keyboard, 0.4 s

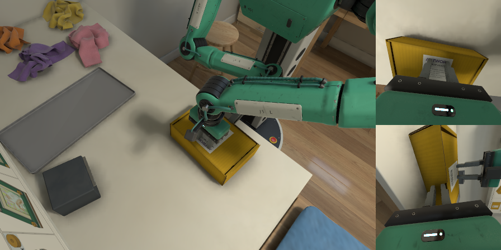R 186 655 460, -66 41 -64, -30 -91 -27, 14. L 83 622 361, -1 100 -1, -69 0 72, 34. Base. Camera 710, 4 83 55, 100 -5 0

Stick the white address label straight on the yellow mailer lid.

L> d20 w18
